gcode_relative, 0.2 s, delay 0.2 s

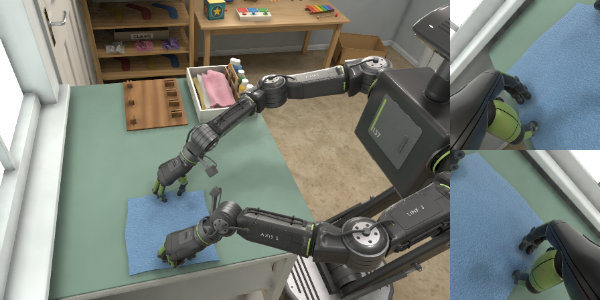R 698 -101 817, 2 0 -100, 98 18 2, 34, tips 15 24 124, 23 73 126, 7 73 125, -10 40 63, -21 39 57. L 703 110 818, 3 1 -100, -99 17 -2, 37, tips 15 -22 124, 24 -74 125, 6 -74 125, -10 -40 63, -21 -39 58. Base. Camera 756 572 1682, -22 -68 -70, -97 23 7

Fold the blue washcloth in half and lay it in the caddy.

T1 G91 G1 X0.0 Y0.0 Z0.0 A0.0 B0.0 C0.0 S48.2
T1 M100 (thumb) 0.1 -1.1 0.1
T1 M100 (index) 0.2 0.7 1.0
T2 G91 G1 X0.0 Y0.0 Z0.0 A0.0 B0.0 C0.0 S45.7
T2 M100 (thumb) 0.0 1.3 -0.4
T2 M100 (ring) 0.0 0.0 1.0
